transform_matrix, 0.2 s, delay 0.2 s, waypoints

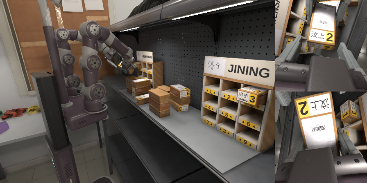R 440 -19 222, 50 66 -56, 80 -9 60, 73. L 416 61 265, 44 -60 -67, -80 9 -60, 91. Base. Camera -277 -1005 423, 60 74 -31, 77 -64 -6
right matrix: -0.346 0.796 0.497 0.440 0.747 -0.087 0.659 -0.019 0.567 0.599 -0.565 0.222; gripper: 0.073
left matrix: -0.416 -0.796 0.441 0.416 -0.799 0.087 -0.596 0.061 0.436 -0.599 -0.672 0.265; gripper: 0.091
base: 0.000 0.000 0.000

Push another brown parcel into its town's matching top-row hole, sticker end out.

right matrix: -0.347 0.797 0.495 0.440 0.742 -0.090 0.665 -0.020 0.574 0.598 -0.560 0.223; gripper: 0.070
left matrix: -0.414 -0.794 0.446 0.431 -0.798 0.081 -0.597 0.039 0.438 -0.603 -0.667 0.241
